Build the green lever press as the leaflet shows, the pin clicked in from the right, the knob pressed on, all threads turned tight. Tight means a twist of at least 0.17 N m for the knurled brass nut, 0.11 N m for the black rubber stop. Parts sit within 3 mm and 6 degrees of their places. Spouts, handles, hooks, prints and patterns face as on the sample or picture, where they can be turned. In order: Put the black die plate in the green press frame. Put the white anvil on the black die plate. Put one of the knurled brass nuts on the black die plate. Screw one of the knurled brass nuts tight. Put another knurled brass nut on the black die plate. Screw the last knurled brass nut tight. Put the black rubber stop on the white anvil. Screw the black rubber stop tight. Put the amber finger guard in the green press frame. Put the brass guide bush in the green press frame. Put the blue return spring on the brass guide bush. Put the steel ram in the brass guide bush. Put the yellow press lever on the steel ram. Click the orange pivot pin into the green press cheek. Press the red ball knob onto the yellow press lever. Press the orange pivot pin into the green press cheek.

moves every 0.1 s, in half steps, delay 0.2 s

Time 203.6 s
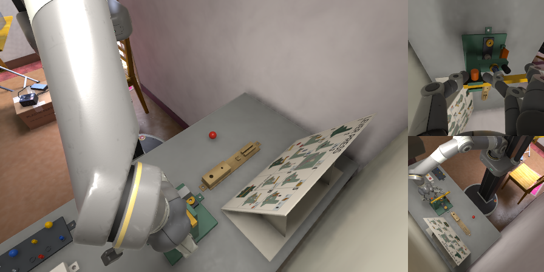C549 R483619291509597524438486578031t500472676i530612667m500527677r470611668e447496351

Ri500505496m500497500
Rm500498500r500502498
hold
R499498499t500495500m500504500
R496488496t500494500m500506500
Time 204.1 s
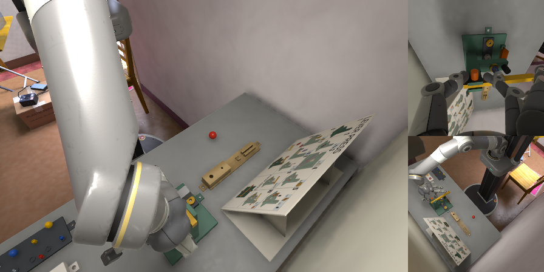C549 R483619291509597524438486578031t500472676i530623658m500526678r470624658e447496351

R491476494499498501500
R499466513494494506500
R513460538487490510500e518448548
R534468569482484516500
R550478593479480519500
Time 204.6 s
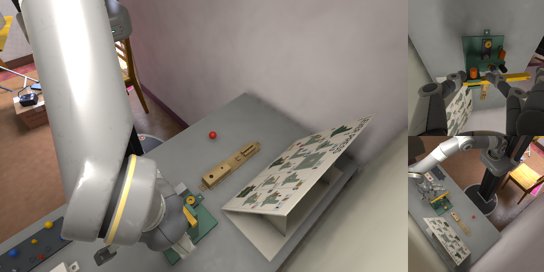C549 R482614291507597523437487577042t500467676i530624657m500532678r470625657e448493353

R557486602476478522500
R555488604476478522500
R551492605476480522500
R547498604476480522500
R543510605478480520500
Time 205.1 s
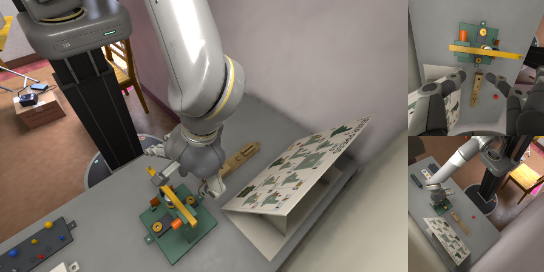C549 R494608315489599503426490567042t500466676i530624657m500532678r470625657e460479379

R538520607478480517500
R531530606476482516500e536518613
R524536604478484514500e534530614
R517542595482486513500e533546624
R513544585483488509500e527560633
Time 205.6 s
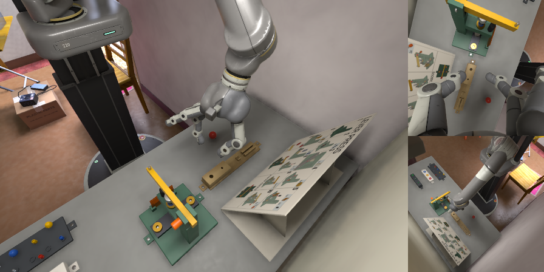C549 R505612343474594477417490554042t500466676i530624657m500532678r470625657e472480411

R508544583483488509500e518570640
R508546589483486509500e506584646
R511552595482486507500e494598647
R511554597480486509500e478608643
R510554599480484509500e465614633
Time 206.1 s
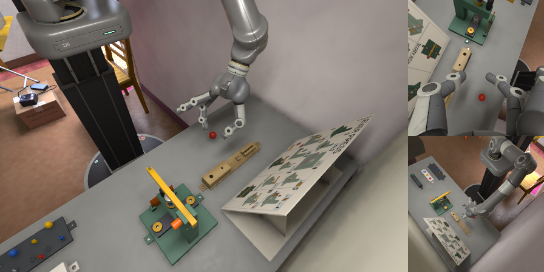C549 R508624367470586459411490545042t500466676i530624657m500532678r470625657e478497448

R510554599480484509500e452620621
R508558586482486507500e448616597
R501566562485490507500
R495560531492494506500
R494542503497496503500e489558511
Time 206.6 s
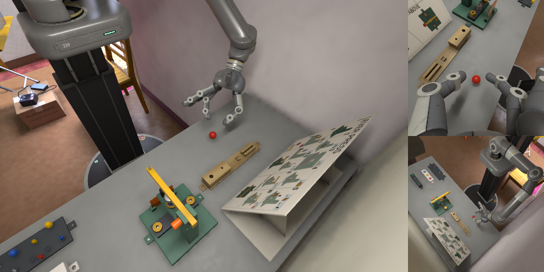C549 R511638393471574440406491534042t500466676i530624657m500532678r470625657e468528482

R496526490e494532503
R496510493
hold
hold
R500500500
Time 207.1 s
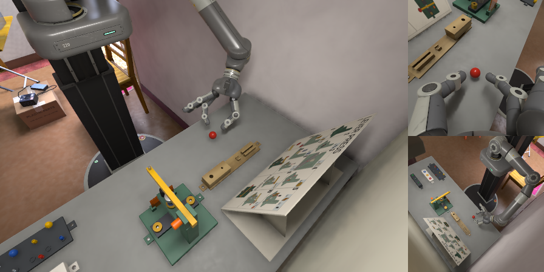C549 R510648396470570435406489532042t500466676i530624657m500532678r470625657e464542486

hold
hold
R497508494
R494518492
R491530486
R491536480
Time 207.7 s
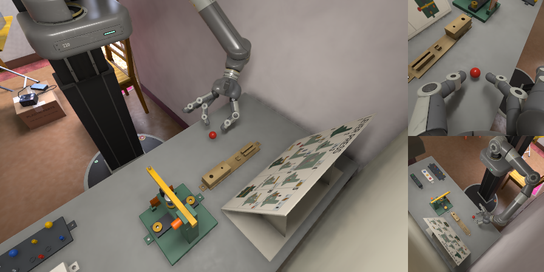C549 R510649396471571436406489531042t500466676i530624657m500532678r470625657e465542486

R491532480e503532491
R493520487
R496508496
R499502499
hold
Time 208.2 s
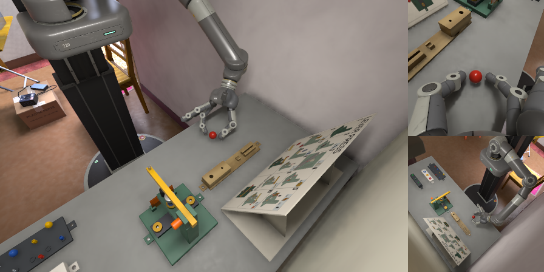C549 R508657392470570435406489531042t500466676i530624657m500532678r470625657e465549484

hold
Rt500503500m500496500
Rt500504500m500495500
Rt500504500m500495500
Rt500504500m500495500
Rt500504500m500495500
Rt500504500m500495500
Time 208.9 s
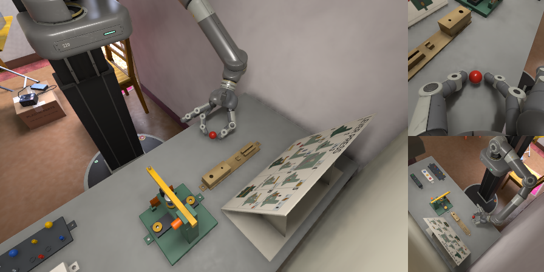C549 R508657391471571436406489531035t500469675i530624657m500528678r470625657e465549484

Rt500504500m500495500
Rt500501500m500497499
Rt500503499i500497503m500492497r500496503
Rt500507498i500493506m500488496r500493506
R500498500t500508497i500493506m500488495r500492506
